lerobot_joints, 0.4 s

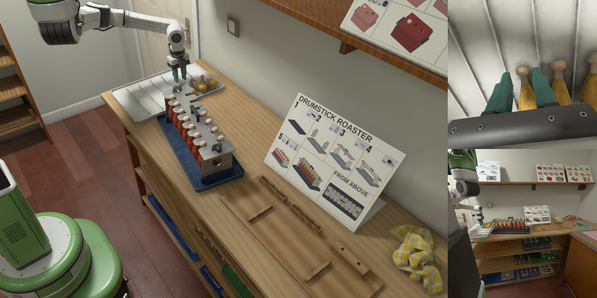R joints -56 74 104 80 -75 -74 65, 821 99 957, 0 0 -100, 100 -5 0, 33. Torso joints 594. Base. Camera 31 -1208 1905, 46 57 -68, 78 -63 0
{"j1.pos": -56.2, "j2.pos": 73.5, "j3.pos": 103.9, "j4.pos": 80.4, "j5.pos": -75.5, "j6.pos": -73.8, "j7.pos": 64.6, "grip.pos": 35, "t1.pos": 593.6, "forward.pos": 0.0, "left.pos": 0.0, "turn_left.pos": 0.0}

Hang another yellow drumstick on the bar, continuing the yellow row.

{"j1.pos": -54.9, "j2.pos": 71.0, "j3.pos": 106.1, "j4.pos": 76.4, "j5.pos": -74.3, "j6.pos": -70.4, "j7.pos": 66.0, "grip.pos": 35, "t1.pos": 593.3, "forward.pos": 0.0, "left.pos": 0.1, "turn_left.pos": 0.0}
